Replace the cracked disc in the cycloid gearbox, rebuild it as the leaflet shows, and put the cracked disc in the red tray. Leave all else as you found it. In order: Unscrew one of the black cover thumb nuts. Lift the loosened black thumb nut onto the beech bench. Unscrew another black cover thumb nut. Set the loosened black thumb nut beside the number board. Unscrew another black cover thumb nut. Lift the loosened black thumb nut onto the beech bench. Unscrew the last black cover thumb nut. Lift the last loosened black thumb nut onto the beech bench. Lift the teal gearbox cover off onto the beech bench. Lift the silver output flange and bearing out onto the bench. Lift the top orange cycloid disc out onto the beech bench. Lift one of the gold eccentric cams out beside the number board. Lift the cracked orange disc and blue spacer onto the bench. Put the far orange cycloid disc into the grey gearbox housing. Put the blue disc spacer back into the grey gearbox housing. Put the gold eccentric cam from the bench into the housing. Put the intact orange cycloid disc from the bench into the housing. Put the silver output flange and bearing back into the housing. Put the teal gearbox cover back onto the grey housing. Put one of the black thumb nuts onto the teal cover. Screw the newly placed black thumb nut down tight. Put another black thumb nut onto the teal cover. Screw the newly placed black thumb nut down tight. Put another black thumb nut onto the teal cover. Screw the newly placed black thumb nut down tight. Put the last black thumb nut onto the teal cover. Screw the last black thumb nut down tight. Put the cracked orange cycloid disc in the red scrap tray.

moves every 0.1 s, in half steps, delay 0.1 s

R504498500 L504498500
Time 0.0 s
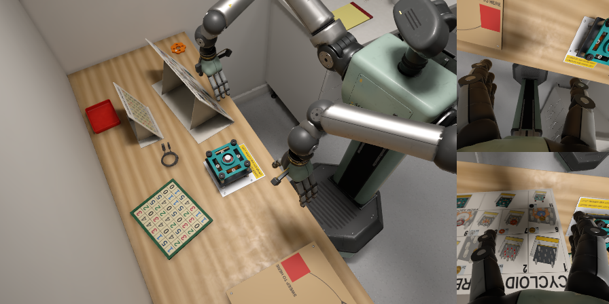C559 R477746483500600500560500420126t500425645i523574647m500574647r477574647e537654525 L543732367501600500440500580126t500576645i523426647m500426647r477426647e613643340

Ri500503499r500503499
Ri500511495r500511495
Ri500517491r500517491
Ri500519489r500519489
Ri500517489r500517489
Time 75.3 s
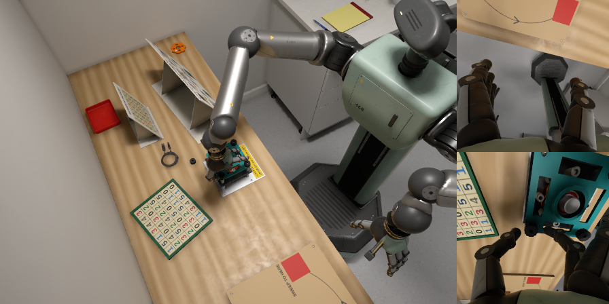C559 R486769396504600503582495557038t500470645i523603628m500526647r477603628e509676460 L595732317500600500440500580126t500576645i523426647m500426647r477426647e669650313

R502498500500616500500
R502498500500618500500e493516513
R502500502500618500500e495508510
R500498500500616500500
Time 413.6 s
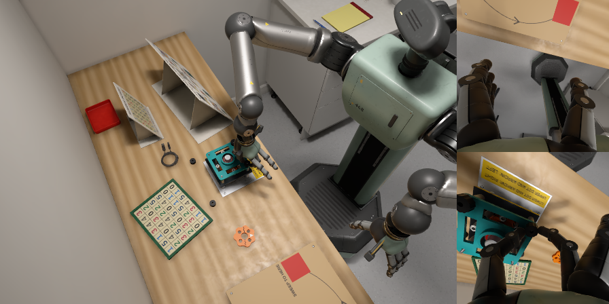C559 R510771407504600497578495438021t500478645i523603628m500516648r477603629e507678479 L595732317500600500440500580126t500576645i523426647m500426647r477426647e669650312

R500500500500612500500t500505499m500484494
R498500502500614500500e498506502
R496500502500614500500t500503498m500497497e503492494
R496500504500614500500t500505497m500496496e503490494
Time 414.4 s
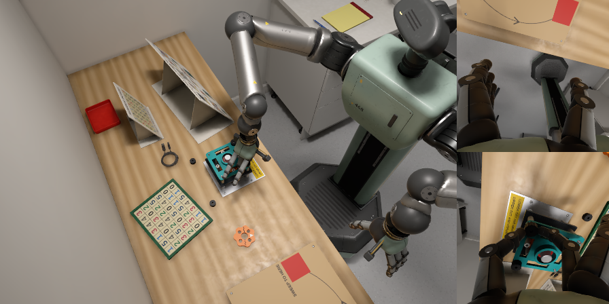C559 R509771408496600497430495429020t500478644i523603628m500516646r477603629e507677480 L594732317500600500440500580126t500576645i523426647m500426647r477426647e669650312

hold
R504498496498504500500t500500501m500497501
Rt500501502m500495501
Rm500494500
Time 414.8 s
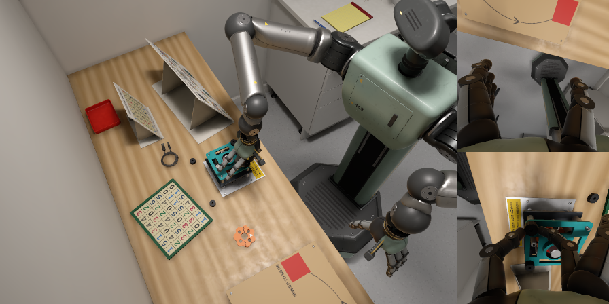C559 R509771408495600497417494444020t500477645i523603628m500515647r477603629e507678479 L595732317500600500440500580126t500576645i523426647m500426647r477426647e669650312

Rm500494499
Rt500502499m500499499
Rt500501498m500501499
Rt500500498m500502499
Rt500499499
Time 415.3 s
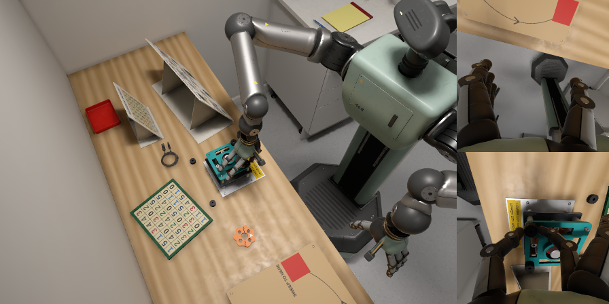C559 R509771407495600497417494444022t500476646i523603628m500516648r477603629e507678479 L595732317500600500440500580126t500576645i523426647m500426647r477426647e669650312

R502498500m500502500
R502494502t500497500m500503500e505488494
R502480502500498500500t500493500m500508500e508474497
R498464500500494500500m500509500e513462495
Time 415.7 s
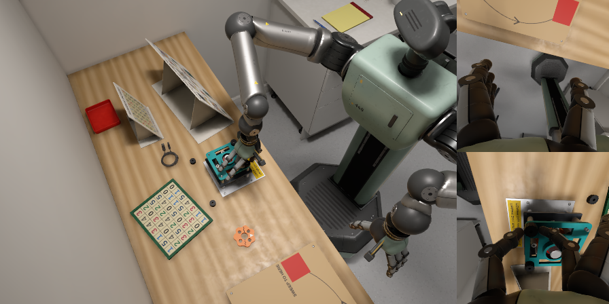C559 R509771407495600497418495444026t500474645i523603628m500518647r477603629e507677479 L595732317500600500440500580126t500576645i523426647m500426647r477426647e669650312

R485458487502480500500t500496499i500499501m500507499e511464487
R468460473502464500500t500500499e511472473
R448468455502448498500t500502500
R431474439500438498500
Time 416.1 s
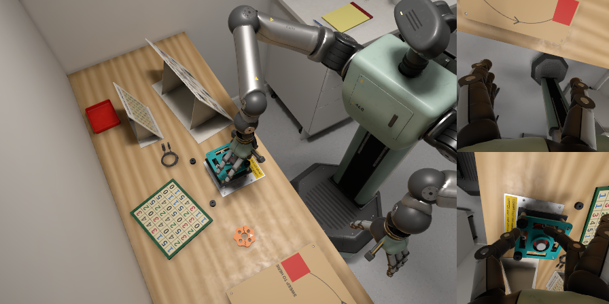C559 R504762403496600498430496428038t500470645i523603629m500526647r477603629e510670477 L595732317500600500440500580126t500576645i523426647m500426647r477426647e669650312

R428490433500434500500t500502500
R426506433500432500500
R430526437500432500500t500501500
R433544442498432500500
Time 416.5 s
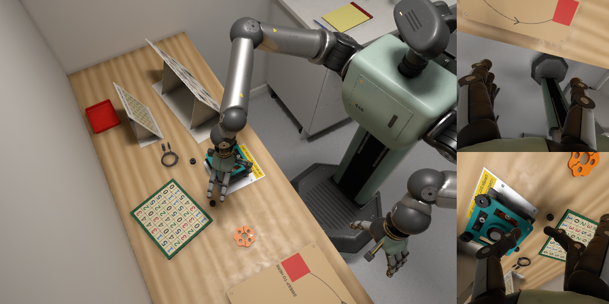C559 R488762389499600497472497404037t500472645i523602629m500526646r477603629e511669462 L595732317500600500440500580126t500576645i523426647m500426647r477426647e669650312

R446564453498434502500
R457582464496432502500e500566434
R472586479496438502500e494576455
R485584491496444502500e495570467
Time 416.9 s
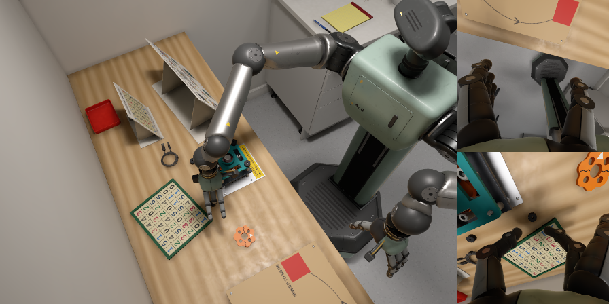C559 R477777379502600497522496402036t500472645i523602629m500526646r477603629e513678445 L595732316500600500440500580126t500576645i523426647m500426647r477426647e669650312

R494566497498460502500e498552480
R500544500498480502500e497538492
R502520502498492502500e499526494
R502506504e501514494
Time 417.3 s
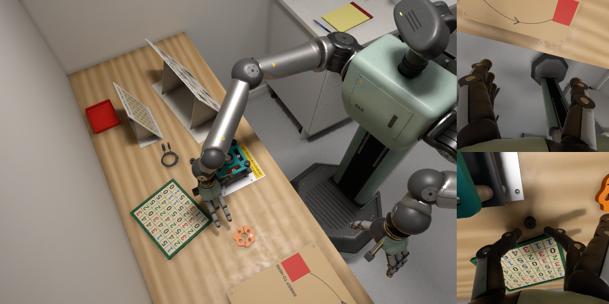C559 R476790377502600496545496411036t500472645i523602629m500526646r477603629e512689441 L595732317500600500440500580126t500576645i523426647m500426647r477426647e669650312

Re503502494
hold
hold
R502498502
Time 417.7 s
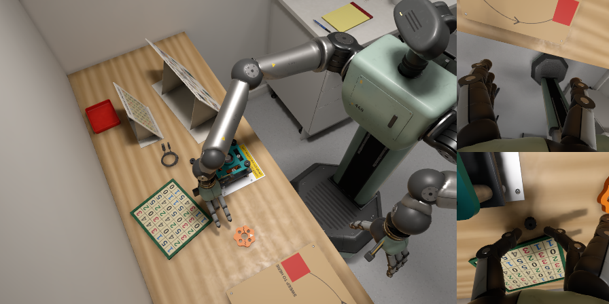C559 R476790377502600496546496411036t500472645i523602629m500526646r477603629e511690441 L595732317500600500440500580126t500576645i523426647m500426647r477426647e669650312

hold
R502504504
R502516504
R504526504
R502528504
R500520502500500500500
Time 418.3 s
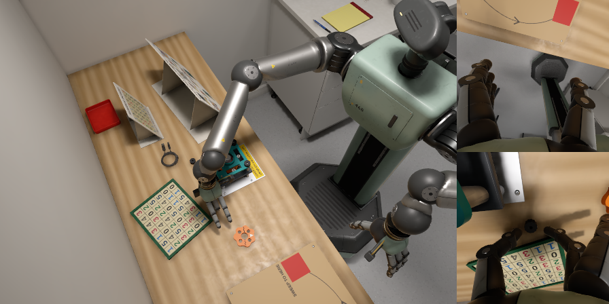C559 R476793378502600496546496411036t500472645i523602629m500526646r477603629e511692441 L595732317500600500440500580126t500576645i523426647m500426647r477426647e669650312

R502508502
hold
hold
hold
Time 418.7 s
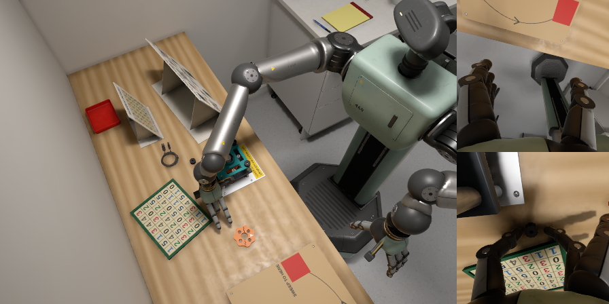C559 R476796378502600496546496411036t500472645i523602629m500526646r477603629e511694440 L595732317500600500440500580126t500576645i523426647m500426647r477426647e669650312

hold
Ri500501499m500496501
Rt500507500m500497501
Rm500497501
Rm500496500
Rm500495500
Rt500503500m500495500
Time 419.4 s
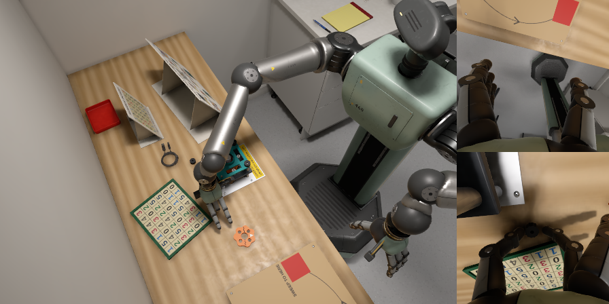C559 R476796378502600496546496411028t500478645i523603628m500523647r477603629e511694440 L595732317500600500440500580126t500576645i523426647m500426647r477426647e669650312

Rt500504500m500495500
Rt500504500m500495499
Rm500494499
hold
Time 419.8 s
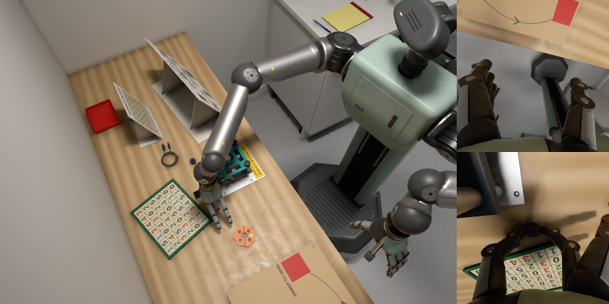C559 R476796378502600496546496411021t500480645i523603628m500519648r477603629e511694440 L595732317500600500440500580126t500576645i523426647m500426647r477426647e669650312

hold
hold
R502488502
R502474502500494500500
R500460502500462502500e502482500
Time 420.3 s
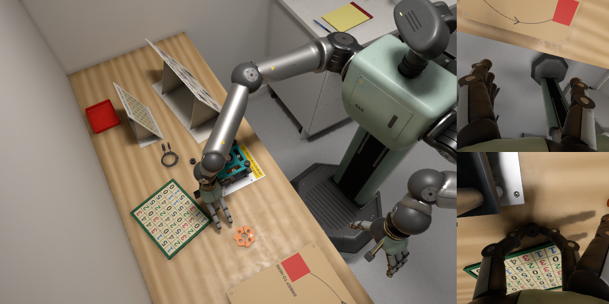C559 R476794378502600496546496411021t500480645i523603628m500518648r477603629e511693440 L595732316500600500440500580126t500576645i523426647m500426647r477426647e669650312

R502454504500426504500e504476498
R502450504499408506500e504474500
R504452504499404506500e506472497
R504452504500404504500e509470495
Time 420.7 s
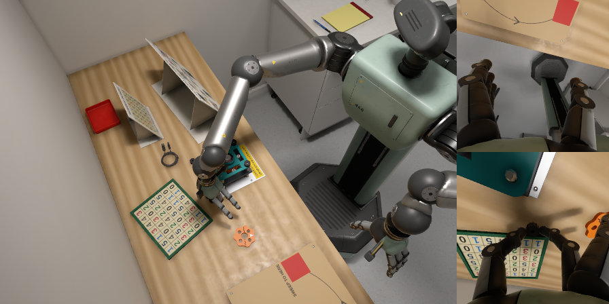C559 R476785378501600497586498448021t500480645i523603628m500518648r477603629e511688442 L595732317500600500440500580126t500576645i523426647m500426647r477426647e669650312

R504452504502404504500e511468495
R503452506502404504500e510468497
R505452507502404504500e508472499
R507452509502404504500e508472501
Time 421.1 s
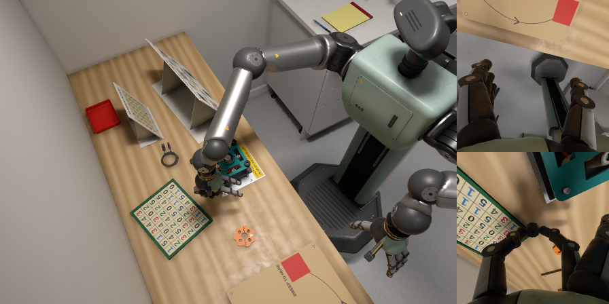C559 R476775379500600498598501518021t500480645i523603628m500518648r477603629e513680442 L595732316500600500440500580126t500576645i523426647m500426647r477426647e669650312

R507454511502404504500e510468503
R507456513502404502500e512466503
R509454515502404502500e512466503
R510454517504402502500e509470509
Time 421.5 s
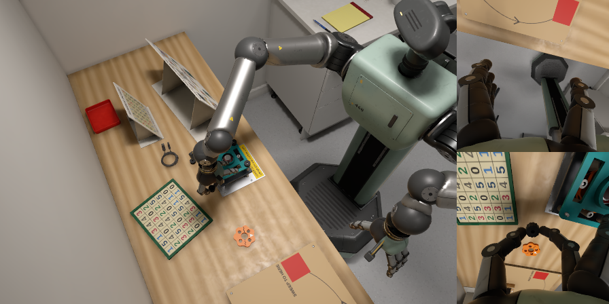C559 R477765381498600499562502579021t500480645i523603628m500518648r477603629e514672445 L595732317500600500440500580126t500576645i523426647m500426647r477426647e669650312

R512456521504404502500e509470511
R514460523504404502500e508470519
R517466530504402502500e506472523
R521474534504404500500e505474529
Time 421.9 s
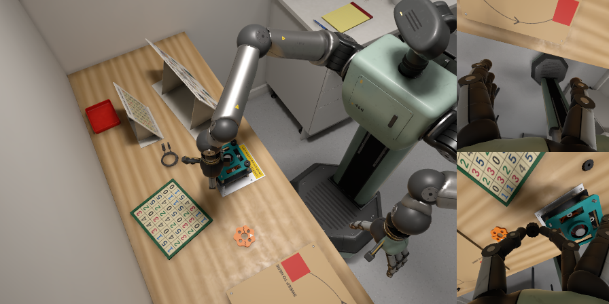C559 R480756385497600501494499600021t500480645i523603628m500518648r477603629e516665449 L595732316500600500440500580126t500576645i523426647m500426647r477426647e669650312

R523486538504404500500e499482532
R523502538506402501500e495492532
R521516536506404501500e489504527
R514528525504418498500
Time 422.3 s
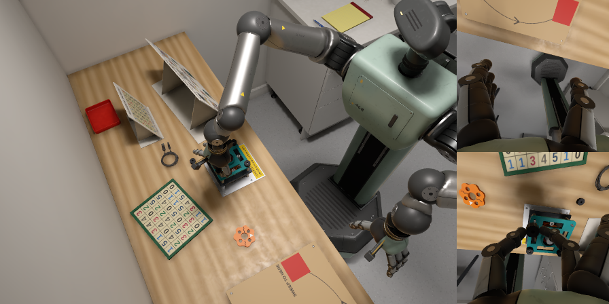C559 R485755392495600502429495571021t500480645i523603628m500518648r477603629e516660457 L595732317500600500440500580126t500576645i523426647m500426647r477426647e669649312

R509532513504438498500
R505520507502464500500
hold
hold
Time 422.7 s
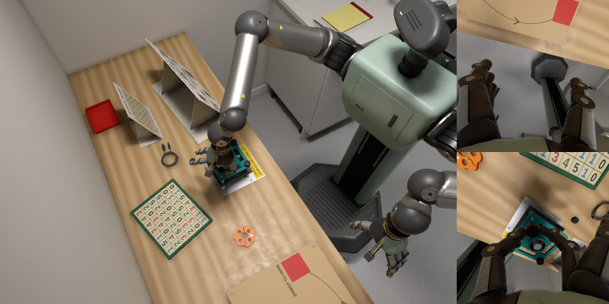C559 R486760395495600503408494538021t500480645i523603628m500518648r477603629e515661459 L595732316500600500440500580126t500576645i523426647m500426647r477426647e669649312

R502498502
R502502502
R500514502
R498526502
